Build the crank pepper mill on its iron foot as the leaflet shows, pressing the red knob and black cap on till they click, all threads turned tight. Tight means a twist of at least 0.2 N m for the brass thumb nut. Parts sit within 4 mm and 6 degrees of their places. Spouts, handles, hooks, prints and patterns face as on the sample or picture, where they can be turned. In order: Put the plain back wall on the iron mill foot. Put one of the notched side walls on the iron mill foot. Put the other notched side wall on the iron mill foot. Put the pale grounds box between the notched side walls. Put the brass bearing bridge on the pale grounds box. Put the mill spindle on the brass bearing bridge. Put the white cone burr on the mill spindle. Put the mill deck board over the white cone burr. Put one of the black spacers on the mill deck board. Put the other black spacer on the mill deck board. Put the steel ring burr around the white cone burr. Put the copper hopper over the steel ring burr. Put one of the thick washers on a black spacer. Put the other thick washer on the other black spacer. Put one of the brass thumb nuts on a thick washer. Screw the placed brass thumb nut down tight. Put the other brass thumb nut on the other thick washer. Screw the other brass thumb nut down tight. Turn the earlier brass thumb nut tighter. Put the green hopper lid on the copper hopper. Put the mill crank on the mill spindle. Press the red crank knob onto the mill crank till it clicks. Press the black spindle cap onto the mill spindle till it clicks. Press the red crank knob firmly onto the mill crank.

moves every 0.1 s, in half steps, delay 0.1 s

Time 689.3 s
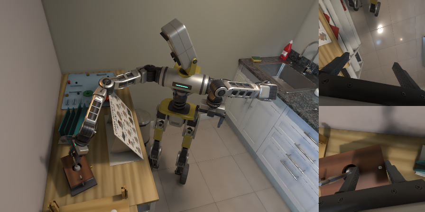C541 R406738408457589482446490583064e440674487 L576679429500600500597500474110e644638448

hold
R499500502500500500510
R499500502500500500503
R500500500
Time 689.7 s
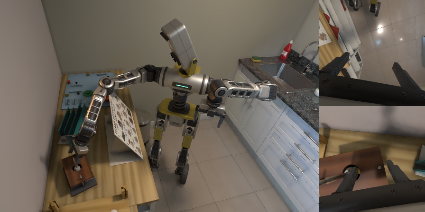C541 R406738408457588482446490583072e440674487 L575679430500600500597500474110e644638448

hold
hold
R500498500
R500492500
R500472500
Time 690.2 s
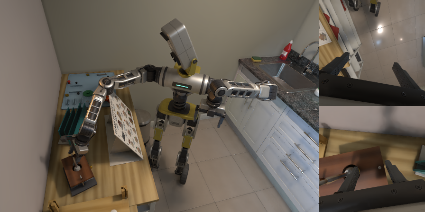C541 R406738408457589482446490583067e440674487 L575679430500600500597500474110e644638448

R500450500
R500426500
R500410500
R500408500
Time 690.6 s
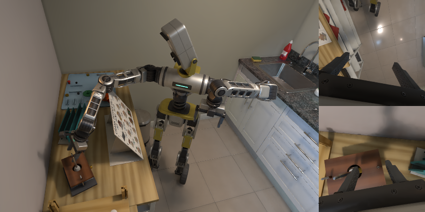C541 R406728408457588482446490583067e440670489 L575679430500600500597500474110e644638448

R500420500
R500442500
R500464500
R500484500
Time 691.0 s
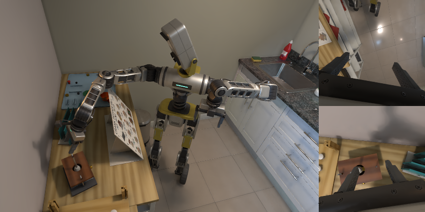C541 R406711408457589482445491583067e440663489 L575679430500600500597500474110e644638448

hold
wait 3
R501502498
hold
hold
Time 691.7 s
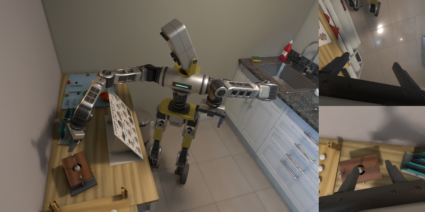C541 R406709408457589482446490583067e440663489 L575679430500600500597500474110e644638448

hold
B500500498
B500500491
B500500482
B500500472
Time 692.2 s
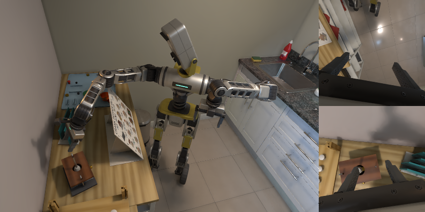C541 R405709409457589483446490584067e440663490 L575679429500600500596500473110e643638448

R497502503 B500500463
R497500503500502500500 L498500499 B500500455
B500500447
R500500500 B500500439
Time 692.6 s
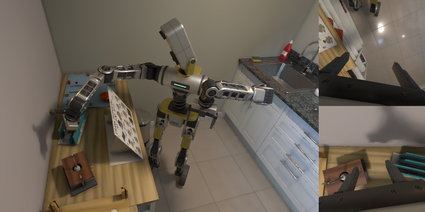C541 R393710426455589487456490589067e437663503 L564679428500600500593500463110e634638439

R500500502 B500500433
L498500502 B500500428
R500500502 B500500424
B500500420
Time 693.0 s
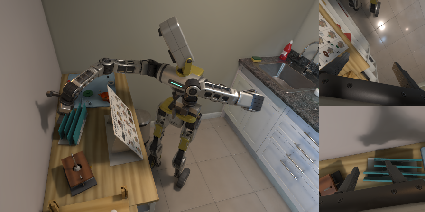C541 R376710460454589497474490596067e434663527 L544679429500600500584500446110e615638426

B500500418
B500500417
B500500418
R500500500 B500500419
